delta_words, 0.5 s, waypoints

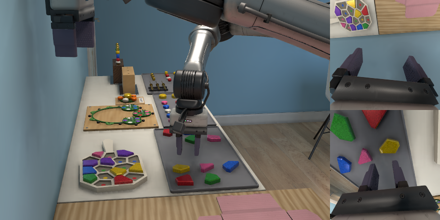R 60 442 1046, -1 100 1, -99 -1 11, 34. L -170 134 819, 0 100 0, -14 0 -99, 94. Base. Camera 1345, 0 31 95, 100 0 0

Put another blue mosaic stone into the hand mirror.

R right 102 down 13 near 21 cw 26 L right 0 B500500500
